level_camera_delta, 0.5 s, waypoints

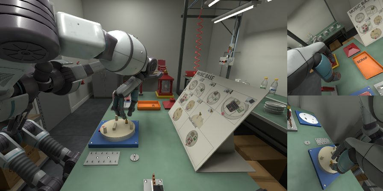R -76 264 538, -6 100 -3, -78 -6 -62, 15, tips 21 40 153, 34 75 155, 9 75 154. L 16 148 951, 1 100 0, -100 1 -3, 31, tips 21 -22 153, 22 -93 155, 9 -54 93. Camera 346, 0 31 95, 100 -1 0

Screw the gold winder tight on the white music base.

R499498499499368499499t500499500i500499500m500500500 L500500499500500500499t500500500i500500500m500500499
